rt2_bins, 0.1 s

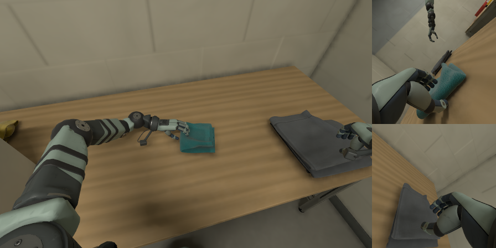R 545 -322 219, 25 -1 -97, 97 1 25, 33, tips 12 16 104, 17 62 105, 3 62 105, -11 63 102. L 569 179 28, 17 -57 -81, -22 78 -59, 41, tips 13 -12 104, 18 -66 105, 3 -67 105, -10 -67 102. Base. Head 17 49. Camera 129 23 638, 63 20 -75, 30 -96 0

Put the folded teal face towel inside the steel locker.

0 128 128 128 128 128 128 150 128 128 128 128 128 128 128 128 128 128 128 128 128 127 128 128 128 128 135 128 129 128 128 128 128 128 130 128 128 128 128 128 128 128 128 128
